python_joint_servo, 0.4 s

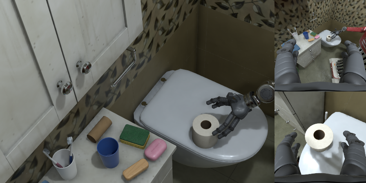R joints -39 11 38 113 70 -32 46, 264 -521 125, 77 -10 -63, -13 -99 0, 126, tips 18 -71 147, 18 71 147, -18 71 147, -18 -71 147. L joints 61 36 -18 115 -73 85 -117, 471 88 606, 0 -90 -43, -100 2 -5, 126, tips 18 74 147, 18 -74 147, -18 -74 147, -18 74 147. Torso joints 288. Camera 638 432 1614, -6 -61 -79, -98 18 -7
right.servo_j([-0.686, 0.187, 0.662, 1.968, 1.213, -0.564, 0.794])
right.gripper.move(0.126)
right.move_thumb(0.018, -0.071, 0.147)
right.move_index(0.018, 0.071, 0.147)
right.move_middle(-0.018, 0.071, 0.147)
right.move_ring(-0.018, -0.071, 0.147)
left.servo_j([1.071, 0.622, -0.312, 1.999, -1.266, 1.489, -2.038])
left.gripper.move(0.126)
left.move_thumb(0.018, 0.074, 0.147)
left.move_index(0.018, -0.074, 0.147)
left.move_middle(-0.018, -0.074, 0.147)
left.move_ring(-0.018, 0.074, 0.147)
torso.move(0.288)

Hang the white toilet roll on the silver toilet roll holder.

right.servo_j([-0.658, 0.192, 0.641, 1.931, 1.203, -0.552, 0.783])
right.gripper.move(0.122)
right.move_thumb(0.018, -0.067, 0.147)
right.move_index(0.018, 0.069, 0.147)
right.move_middle(-0.018, 0.068, 0.147)
right.move_ring(-0.018, -0.068, 0.147)
left.servo_j([1.071, 0.621, -0.313, 1.997, -1.267, 1.489, -2.039])
